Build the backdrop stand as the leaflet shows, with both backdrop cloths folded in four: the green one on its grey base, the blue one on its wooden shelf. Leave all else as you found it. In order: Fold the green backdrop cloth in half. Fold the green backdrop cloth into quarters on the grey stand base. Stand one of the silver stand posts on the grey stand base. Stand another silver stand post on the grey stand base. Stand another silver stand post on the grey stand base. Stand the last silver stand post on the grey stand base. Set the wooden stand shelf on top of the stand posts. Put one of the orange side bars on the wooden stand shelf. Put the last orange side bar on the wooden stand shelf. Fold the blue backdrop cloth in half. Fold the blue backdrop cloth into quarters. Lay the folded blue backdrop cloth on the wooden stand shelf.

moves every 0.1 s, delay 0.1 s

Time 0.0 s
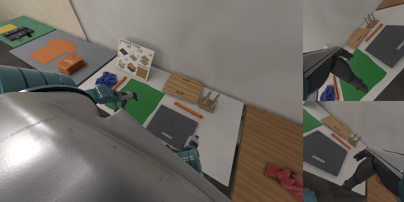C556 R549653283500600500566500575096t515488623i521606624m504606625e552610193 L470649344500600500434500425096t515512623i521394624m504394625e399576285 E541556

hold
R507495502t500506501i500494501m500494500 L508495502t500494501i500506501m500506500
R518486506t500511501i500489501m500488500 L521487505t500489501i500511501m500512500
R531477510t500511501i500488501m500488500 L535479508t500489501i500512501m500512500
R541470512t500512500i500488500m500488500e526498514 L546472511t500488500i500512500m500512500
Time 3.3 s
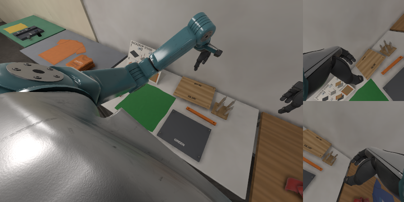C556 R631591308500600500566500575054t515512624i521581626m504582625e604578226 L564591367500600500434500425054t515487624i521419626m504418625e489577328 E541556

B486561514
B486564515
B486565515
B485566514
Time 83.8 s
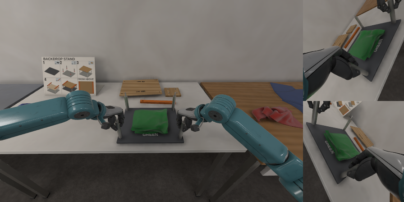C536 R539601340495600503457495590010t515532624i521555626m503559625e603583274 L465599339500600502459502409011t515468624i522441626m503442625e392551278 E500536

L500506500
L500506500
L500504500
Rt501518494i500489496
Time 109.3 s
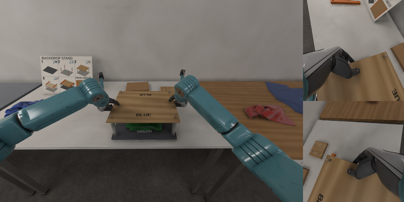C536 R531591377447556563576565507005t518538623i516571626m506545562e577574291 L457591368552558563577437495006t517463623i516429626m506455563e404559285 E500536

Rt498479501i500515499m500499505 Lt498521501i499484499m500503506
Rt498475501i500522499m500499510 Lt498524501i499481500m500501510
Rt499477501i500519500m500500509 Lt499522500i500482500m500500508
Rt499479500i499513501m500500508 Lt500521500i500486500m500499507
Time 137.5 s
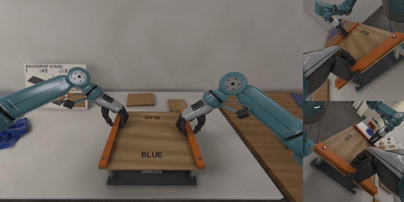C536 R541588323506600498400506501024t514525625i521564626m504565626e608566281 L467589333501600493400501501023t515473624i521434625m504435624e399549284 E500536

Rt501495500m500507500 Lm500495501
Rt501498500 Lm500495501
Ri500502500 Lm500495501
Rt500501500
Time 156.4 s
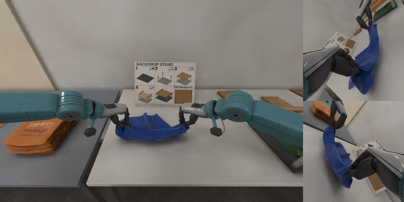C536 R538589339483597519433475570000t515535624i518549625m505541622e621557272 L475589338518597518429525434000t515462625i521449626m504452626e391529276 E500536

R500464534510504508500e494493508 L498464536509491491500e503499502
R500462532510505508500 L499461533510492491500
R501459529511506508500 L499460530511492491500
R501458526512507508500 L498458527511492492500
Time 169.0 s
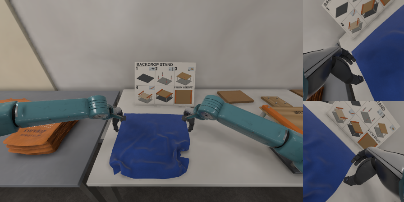C536 R551609353499600500499500600054t515512625i521581625m504581625e608567281 L461610352500600500500500400054t515488625i521419625m504419625e402544286 E500536

R495506488500501499500 L504506490
R490511476499502499500 L507511480500501500500e498502499
R489517473499502500500 L507516478
R491521479499502500500 L506520482499501500500
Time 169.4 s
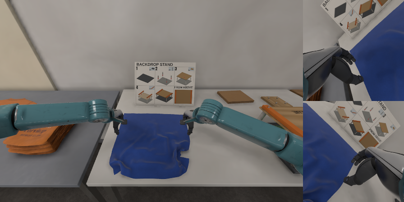C536 R549612347500600500501500600054t515512625i521581625m504581625e608568280 L462612348500600500499500400054t515488625i521419625m504419625e401545286 E500536

R495522488 L504522489
R498519496 L502520496
R500514499 L500515500
R500509500e500500499 L500509501
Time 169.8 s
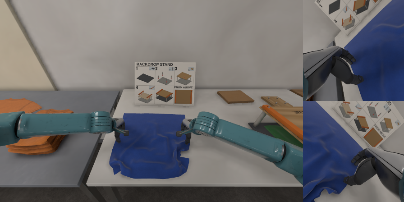C536 R547620341500600499502501600054t515512625i521581625m504581625e608573278 L464620343500600499499499400054t515488625i521419625m504419625e402549286 E500536

R500505500
L499505499
Lt500499500
Lm500498501
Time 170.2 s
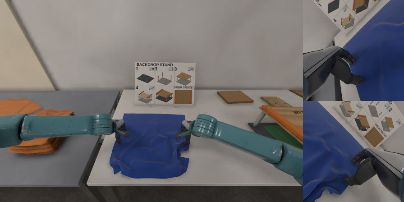C536 R546622342500600500502500600054t515512625i521581625m504581625e608573278 L464622344500600500499500400054t515488624i521419625m504419625e402550286 E500536

Rt500503500i500497500m500498501 Lt500497500i500503501m500502501
Rt500505500i500495500m500495500 Lt500495500i500505500m500504500
Lm500505500
Rt500505500i500495500m500495500 Lt500495500i500505500m500505500
Rt501505500i500495500m500496500 Li500505500m500504500
R501506500i500495500m500496500 Lt500496500m500504500
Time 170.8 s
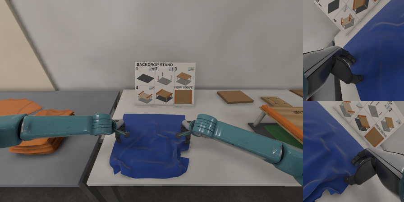C536 R546622342500600500502500600047t515514625i521577625m504576625e608573278 L464622344500600500499500400047t515485624i521423625m504424625e402550286 E500536

Rt501505500i500495500m500496500 Lt500495500i500505500m500504500
R501505499t500505500i500495500m500496500 L500506500i500505500m500504500
Rt500505500i500495500m500496500 Lt500495500i500505500m500504500
Rt500506500i500495500m500496500 Lt500495500i500505500m500504500
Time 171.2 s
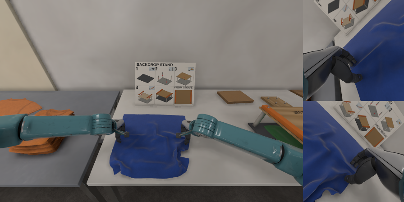C536 R546622342500600499502501600039t515517625i521572625m504571625e608573278 L464622344500600500499500400039t515482625i521428625m504429625e402550286 E500536

Ri500495500m500496500 Lt501495500i500505500m500504500
Rt500506499i500495500m500496500 L499505500t501494500i500505500m500504501
Rt501506499i500495500m500496500 Lt501494500i500505500m500504501
Rt501506500i500495500m500496500 L499505500500500501500t500494500i500505500m500505500
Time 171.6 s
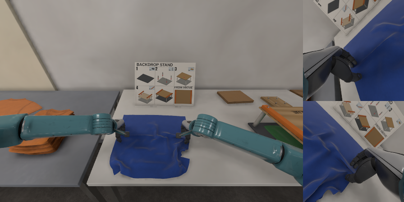C536 R546622342500600499502501600030t515521625i521566625m504566625e608573278 L464622344500600499499499400030t515479625i521433625m504434625e402550286 E500536

Ri500495500m500496500 Lt500494500i500505500m500505500
R500506499t500504500i500495500m500496500 L499506499t500494500i500505500m500505500
Rt500505500i500495500m500496500 Lt500493500i500505500m500505500
R501506500t500505500i500495500m500496500 Lt500493500i500505500m500505500
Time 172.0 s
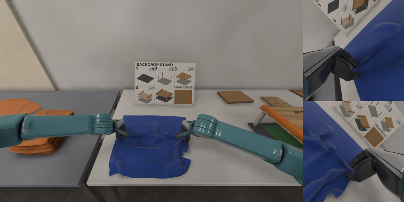C536 R546622342500600500502500600020t515527624i521561625m504562625e608573278 L464622344500600500498500400020t515474625i521439625m504440625e402550287 E500536

Rt500505500i500495500m500496500 L498505501t500492499i500505500m500505500
Rt500505500i500495500m500496500 Lt501497499i500506500m500505500
Rt500505500i500495500m500495500 Li500506500m500505500
Rt500506500i500494500m500495500 L499505500i500506500m500505500
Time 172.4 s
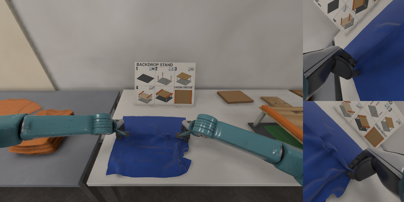C536 R546622342500600500502500600010t515531625i521555626m504557625e608573278 L464622344500600499498499400007t515468625i521445626m504446625e402550286 E500536

R501505500t500502500i500494499m500495500 L499506499i500506499m500505500
Ri500494499m500494500 Lt500499500i500503499m500501500
Rm500494499 Lt500491498i499506498m500502499
Rt500505499i500498499m500499499 L500506499t501484496i499509496m500504498
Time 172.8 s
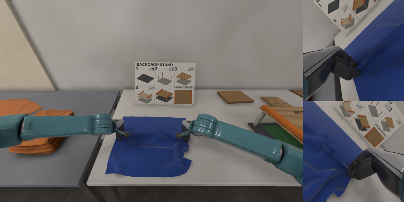C536 R546621342500600499502501600004t515532625i521550626m504552626e608573278 L464622344500600500498500400004t515469624i521451625m504451625e402550286 E500536

Rt501512497i499495498m500498498 Lt502480494i498512495m501505497
Rt502519494i499491496m500496497 L499506500t502481494i499511495m501505497
Rt502524492i499488495m501494497 Li499512495
R501506500
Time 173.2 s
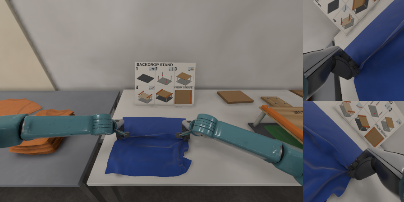C536 R546622342500600499502501600002t515532625i521547625m504550625e608573278 L464622344500600500498500400000t515466624i520452625m505451625e402550286 E500536

Lt501481494m500506498
Ri495493497
hold
Ri495492496m500494497 Lt501480493i496512494m500506497
R500503500i496490495 L501504500m500506497
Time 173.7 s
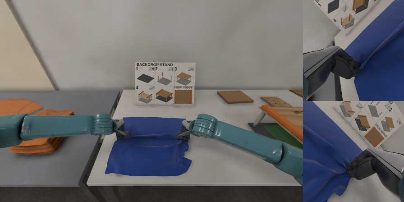C536 R546622342500600499502501600000t515534625i523546624m505550625e608573278 L464622344500600500498500400000t516466624i524453625m504452625e402550286 E500536

R499499500 L502500500i497513494
R497493500i500487494 L502494500
R497486500 L503486500m501506497
R498484500 L503483500
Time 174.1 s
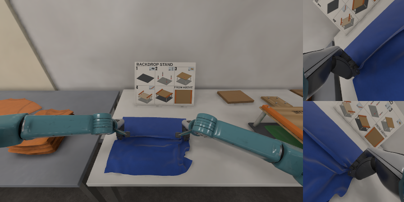C536 R546620341500600499502501600000t513535624i517549625m505550625e607573278 L465621343499600499499499400000t515465624i520451625m504452625e402549286 E500536

R499486500 L502486500
R499491500 L500491500
R500496500
hold
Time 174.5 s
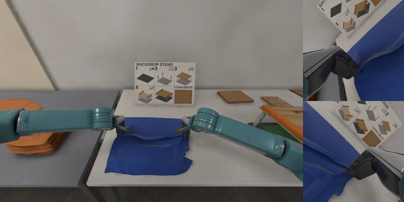C536 R545615341500600499502501600000t513535624i517549625m505550625e607571279 L466615343499600499499499400000t515466624i521452625m505452625e402547286 E500536

hold
hold
R500490506 L500490505
R500479513 L500479511
R500468519501499500500 L500468518e505482504
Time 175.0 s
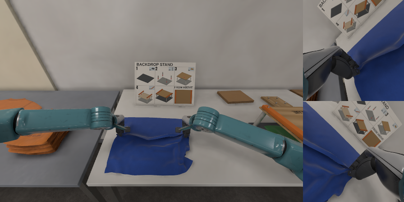C536 R545613342500600499502501600000t513535624i517549625m505550625e607570280 L466613344499600499499499400000t515466624i521452625m505452625e402546286 E500536

R500462523 L500461521500499499500e506478504
R500458526501499500500 L500457523
R500457527 L499457524
R501459528500499500500 L499459526
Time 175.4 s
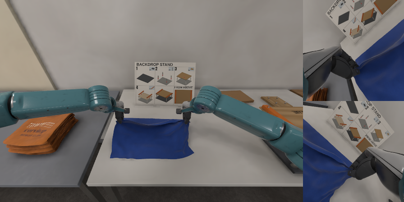C536 R545597352500600500501500600000t513535624i517549625m505550625e604563285 L466597352500600499499499400000t515466624i521452625m505452625e404538288 E500536

R501461528e486475515 L500461527501499500500
R501464529 L499464528
R501467527501500500500 L499468527e518486507
R501477520 L499478521e515488505
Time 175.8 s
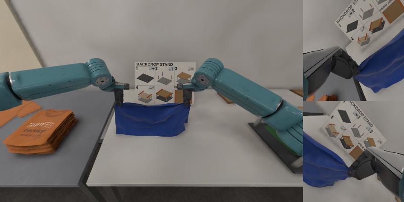C536 R545580364500600500500500600000t513535624i517549625m505550625e597552292 L465580364500600500500500400000t515466624i521452625m505452625e410531290 E500536

R501490511 L499490511e508495503
R501506498 L499506497
R501518485 L500517485
R500525474 L500524475
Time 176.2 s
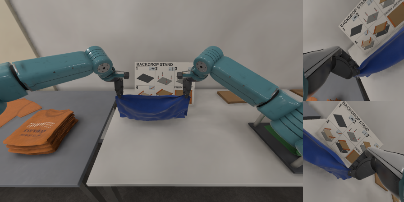C536 R546575369500600500500500600000t513535624i517549625m505550625e594549294 L465575368500600500500500400000t515466624i521452625m505452625e413529291 E500536

R500527469 L500527469
R500528466 L499528465
R500528465 L499528464
R500528464 L500528464e485508491
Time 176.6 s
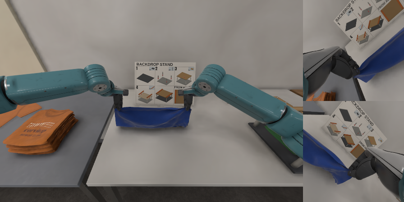C536 R546586356500600501500499600000t513535624i517549625m505550625e602557288 L465586356500600500500500400000t515466624i521452625m505453625e405533288 E500536

R500529465 L500529465
R500530465 L500529465
R499530465 L500530465
R499529466e513512485 L500529465
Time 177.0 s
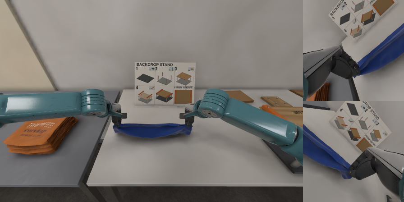C536 R546599341500600501500499600000t513535624i517549625m505550625e609565281 L465599341500600501500501400000t515466624i521451625m505453625e399538284 E500536

R500529466e512511484 L500529466
R500529466e510512484 L500528466
R500527467 L500527467
R500524470 L500524470e497513497
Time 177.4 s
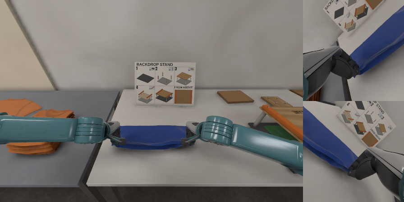C536 R546611326500600501500499600000t513535624i517549625m505550625e614570274 L465611326500600501500501400000t515466624i521451625m505453625e395545281 E500536

R500520474 L500520473499500500500e498510497
R500515479499500500500 L500514479
R499509485 L500509485
R500505493 L500505493
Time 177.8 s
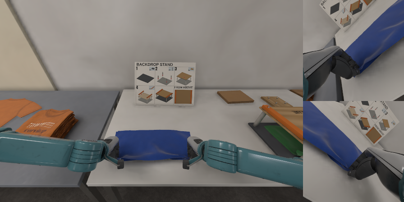C536 R546620315500600501500499600000t513535624i517549625m505550625e616574269 L465620314501600500500500400000t515466624i521451625m505453625e394551280 E500536

L500502498
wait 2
R500501500
hold
Rt504518494i502489496m500497498 Lt502483494i499511495m500503497
Rt503503498i503502500m499510501 Lt501497499i500495501m499489501
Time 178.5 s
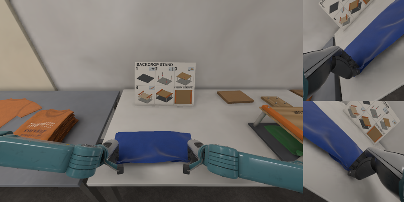C536 R546621313500600500500500600000t513535624i517549625m505550625e617575268 L465621313500600500500500400000t515466624i521451625m505453625e394552280 E500536

Rt502484500i502523502m499521501 Lt500515500i501475502m499476502
Rt502476500i502530501m500526501 Lt500524500i500470501m500468500
Rt501476501i502526500m500524500 Li500473499
Rt500487500i502521498 Li499485498
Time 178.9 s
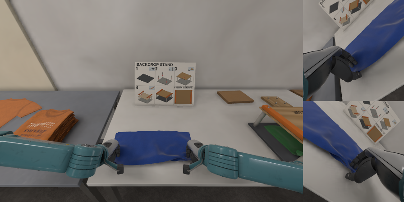C536 R546621313500600500500500600037t515519625i520571626m504572626e617575268 L465621313500600500500500400039t515481624i522428627m504426626e394552280 E500536

hold
Ri500504500 Li500498500
hold
Ri500497501
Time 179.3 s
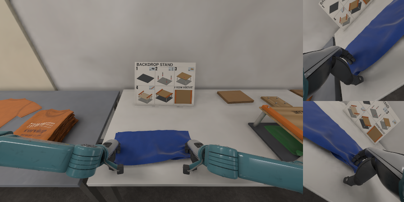C536 R546621313500600500500500600057t515511624i521584625m504582625e617575268 L465621313500600500500500400056t515489624i521418625m504418625e394552280 E500536

hold
Ri500499500
R500499498 L500500498
R500498493 L500499493
R500496489 L500496489
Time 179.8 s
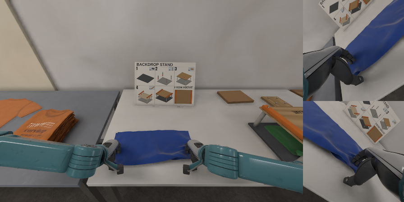C536 R546621313500600500500500600056t515511624i521582626m504582625e617575268 L465621312500600500500500400056t515489624i521418625m504418625e394552280 E500536

R500491486 L500491487
R499485489500498500500 L501484488500502500500
R496478497500494500500 L504478493500506500500
R492477507500488500500 L508478500500512500500e498481500
